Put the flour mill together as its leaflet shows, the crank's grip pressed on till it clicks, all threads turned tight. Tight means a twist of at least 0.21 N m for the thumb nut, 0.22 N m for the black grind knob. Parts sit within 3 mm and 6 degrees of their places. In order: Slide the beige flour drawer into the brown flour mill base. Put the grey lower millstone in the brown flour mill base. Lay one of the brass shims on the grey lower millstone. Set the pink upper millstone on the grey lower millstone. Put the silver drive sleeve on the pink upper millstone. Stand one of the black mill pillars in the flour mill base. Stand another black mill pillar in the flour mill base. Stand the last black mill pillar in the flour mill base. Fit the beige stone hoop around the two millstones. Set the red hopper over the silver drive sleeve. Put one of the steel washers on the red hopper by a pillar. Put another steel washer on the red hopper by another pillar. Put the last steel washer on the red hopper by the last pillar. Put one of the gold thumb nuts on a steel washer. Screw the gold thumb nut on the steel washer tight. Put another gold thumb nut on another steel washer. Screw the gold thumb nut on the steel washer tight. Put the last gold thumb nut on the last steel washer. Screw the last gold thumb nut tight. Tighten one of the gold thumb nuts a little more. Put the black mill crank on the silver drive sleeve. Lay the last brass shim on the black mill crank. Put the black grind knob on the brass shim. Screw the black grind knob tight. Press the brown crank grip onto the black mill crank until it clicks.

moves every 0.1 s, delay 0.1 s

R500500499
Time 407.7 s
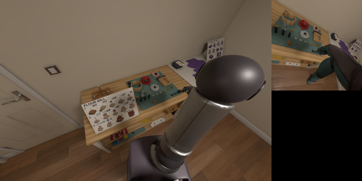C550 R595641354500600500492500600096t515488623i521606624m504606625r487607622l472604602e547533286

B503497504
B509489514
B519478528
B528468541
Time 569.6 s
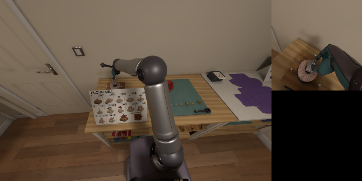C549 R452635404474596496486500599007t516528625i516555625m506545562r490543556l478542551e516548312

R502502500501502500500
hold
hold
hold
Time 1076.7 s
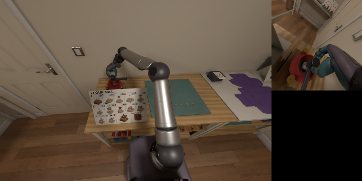C549 R451631402501600500400501502027t514525624i524566625m506566625r490542556l478541551e529568334

R502498498501528501500i497484495
R501498498501528501500i497484495r500501500
R501498498500528501500
R501498499500528500500
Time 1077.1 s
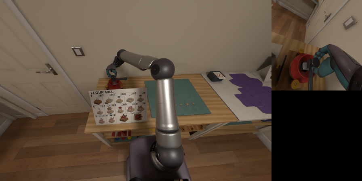C549 R451631402500600500405500532026t513525624i524566625m506566625r490543556l478542551e530559328

R501498499500528500500
R501498499501528500500
R501498499501528500500t508531489
R501498499501528500500
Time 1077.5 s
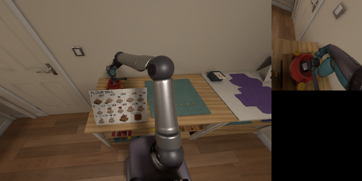C549 R451631402500600500420500560026t512525624i524566625m506566625r490543556l478542551e526553321

R501498499500528500500
R501498499500529500500t510531489
R501498499500529500500
R501498499501529500500
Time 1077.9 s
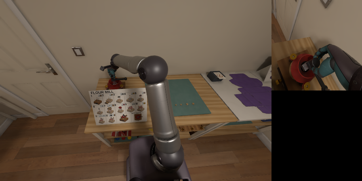C549 R451631402500600500442500582026t511525624i524566625m506566625r490543556l478542551e517549313

R501497499501525500500
R501497499501520500500t512531489
R502497499500515500500
R502498499500512500500t514531489
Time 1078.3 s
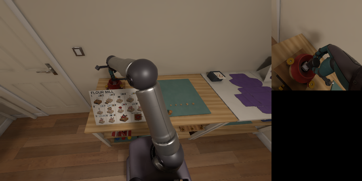C550 R445630402500600500466500594026t510525624i524565625m507567625r490543556l478542551e501547306

R502498499500511500500
R502498499501510500500t515531489
R501498499500510500500
R502498499500510499500t516532488
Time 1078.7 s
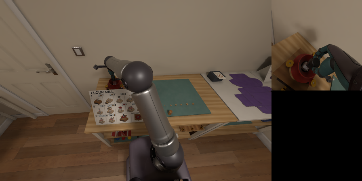C550 R445630402500600500475500597026t512525624i524565625m507567625r490543556l478542551e498547304

R502497499500511499500t511531489
R502497499500511500500
R503497499500511500500t504529489m499484493
R503497499500510500500
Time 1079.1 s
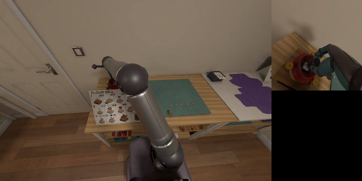C550 R445630402500600500486500599025t519526624i524564625m507568625r490543556l478542551e494548303

R504498499500513500500
R504498499500519500500
R502499499500500500500
hold
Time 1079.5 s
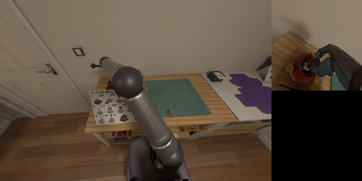C550 R444630402500600500500500600025t517527624i524564625m507568625r490543556l478542551e491549301

hold
hold
Rt504529489
hold
R502498499500502500500
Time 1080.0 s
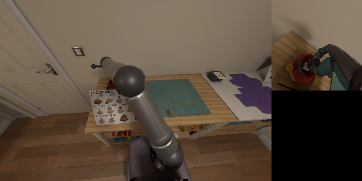C550 R444630402500600501492499600024t518527624i524564625m506568625r490543556l478542551e492549302

R502498499500505500500
R502498499500506500500
Rt503529489
hold
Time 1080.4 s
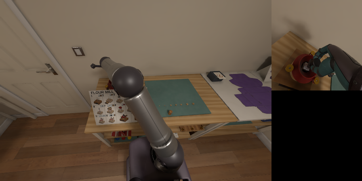C550 R444630402500600501496499600024t517526624i524564625m506568625r490543556l478542551e491549301

hold
R502498499500502500500
R502498499500504500500
R502498499500506500500
hold
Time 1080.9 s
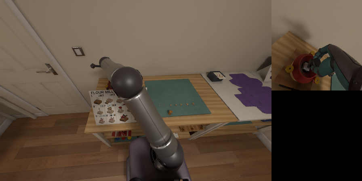C550 R444630402500600501498499600024t516526624i524564625m506568625r490543556l478542551e489550301

R503498499500504500500
hold
hold
Ri498488496m499482493
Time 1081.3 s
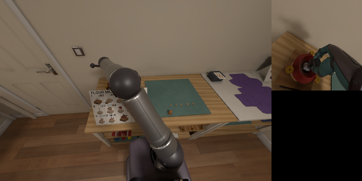C550 R444630402500600501502499600025t515526624i524563625m506568625r490543556l478542551e489550300

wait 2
R503498499500505500500
R503498499500509500500
hold
R503498499499506500500
